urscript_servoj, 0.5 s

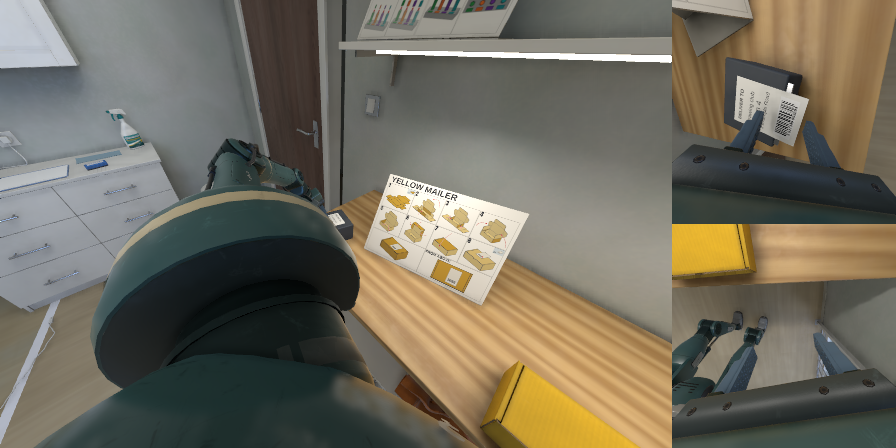R joints 72 69 -72 125 86 -95 29, 361 -280 1027, -1 -1 -100, 43 -90 0, 80. L joints 34 88 -80 49 149 -45 -159, 305 739 875, 39 -2 -92, -92 3 -40, 56. Torso joints 471. Base. Head 65 39. Camera 66 78 1411, 33 71 -62, 90 -43 0
servoj([1.2557, 1.2068, -1.2557, 2.1831, 1.4941, -1.6600, 0.5142]) # right
rq_move(70) # right
servoj([0.5963, 1.5382, -1.3913, 0.8514, 2.6063, -0.7863, -2.7739]) # left
rq_move(126) # left
set_torso([0.471])
set_base([0.000, 0.000, 0.0000])
set_head([1.1281, 0.6729])

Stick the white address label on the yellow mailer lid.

servoj([1.2557, 1.2055, -1.2561, 2.1818, 1.4936, -1.6606, 0.5143]) # right
servoj([0.6128, 1.4635, -1.3774, 0.7636, 2.5715, -0.8027, -2.7669]) # left
set_base([0.000, 0.000, -0.0001])
set_head([1.1267, 0.6733])
